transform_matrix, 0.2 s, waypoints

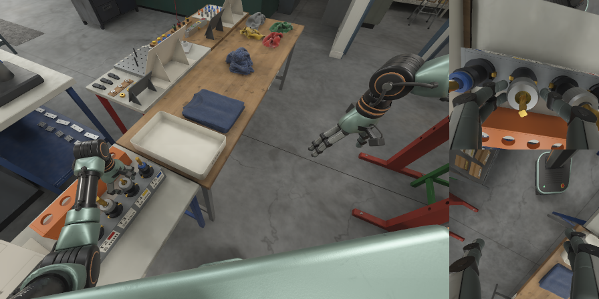R 394 -396 419, 0 0 -100, 0 100 0, 126, tips 0 -75 146, 12 74 147, -12 74 147. L 507 338 166, 0 1 -100, -89 45 0, 52, tips 0 35 145, 12 -34 146, -12 -34 146. Base. Camera 125 -12 875, 56 -9 -82, -16 -99 0
right matrix: -1.000 0.000 -0.001 0.394 0.000 1.000 0.002 -0.396 0.001 0.002 -1.000 0.419; gripper: 0.126; thumb: 0.000 -0.075 0.146; index: 0.012 0.074 0.147; middle: -0.012 0.074 0.147
left matrix: -0.454 -0.891 -0.002 0.507 -0.891 0.454 0.005 0.338 -0.004 0.004 -1.000 0.166; gripper: 0.052; thumb: 0.000 0.035 0.145; index: 0.012 -0.034 0.146; middle: -0.012 -0.034 0.146
base: 0.000 0.000 0.000

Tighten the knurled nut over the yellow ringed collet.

right matrix: -1.000 0.000 0.000 0.395 0.000 1.000 0.001 -0.397 0.000 0.001 -1.000 0.419
left matrix: 0.433 -0.901 0.001 0.507 -0.901 -0.433 0.003 0.337 -0.002 -0.002 -1.000 0.166
base: 0.000 0.000 -0.001
